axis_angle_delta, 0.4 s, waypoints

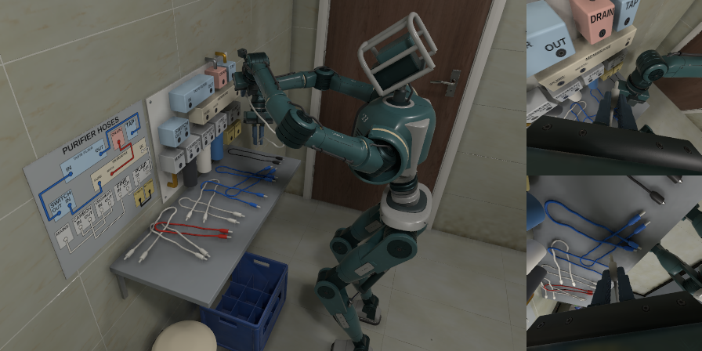R 523 26 1001, -14 34 -93, -77 -63 -12, 13. L 542 93 1229, 43 -53 -73, -78 -62 -1, 13. Base. Camera -13 1299 1763, 31 -77 -56, -93 -38 1

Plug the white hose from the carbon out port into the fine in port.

right position: -1.0 -1.6 2.1; rotation: -0.56 -0.46 0.69 24.9; gripper: 0.0
left position: 2.2 8.6 -10.2; rotation: 0.10 0.11 0.99 25.2; gripper: 0.0
base: 0.0 0.0 0.0
